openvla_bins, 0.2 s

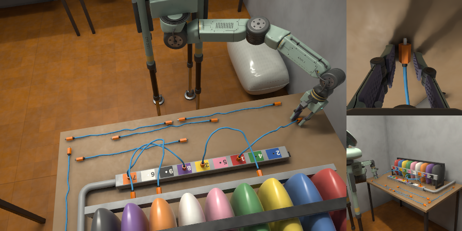R 567 15 1200, -16 63 76, 49 72 -49, 30. Base. Camera 1078, -5 -53 -85

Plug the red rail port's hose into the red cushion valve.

128 128 128 128 128 128 0 128 128 128
